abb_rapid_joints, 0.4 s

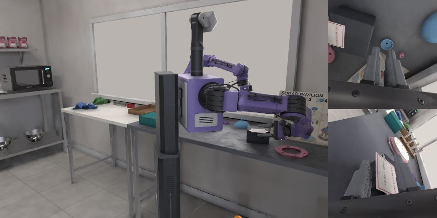R joints 87 24 61 74 29 -100 30, 408 0 87, -72 68 -17, 22 45 87, 40. L joints 147 54 46 131 -48 -80 67, 413 180 196, 19 -7 -98, 33 94 0, 12. Torso joints 703. Base. Camera -311 -1245 505, 15 97 -21, 99 -16 -2
T_ROB_R: MoveAbsJ [86.7,24.1,60.9,73.8,29.4,-100.0,29.8], vmax, fine, tool0;
T_ROB_R: g_MoveTo 39.7;
T_ROB_L: MoveAbsJ [147.1,54.2,46.3,130.6,-48.1,-80.2,66.8], vmax, fine, tool0;
T_ROB_L: g_MoveTo 12.1;
Set_torso [702.8];
Set_base [0.0,0.0,0.0];

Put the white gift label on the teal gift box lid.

T_ROB_R: MoveAbsJ [86.7,24.1,60.8,73.8,29.4,-100.0,29.8], vmax, fine, tool0;
T_ROB_R: g_MoveTo 0.0;
Set_base [-0.3,0.0,0.0];
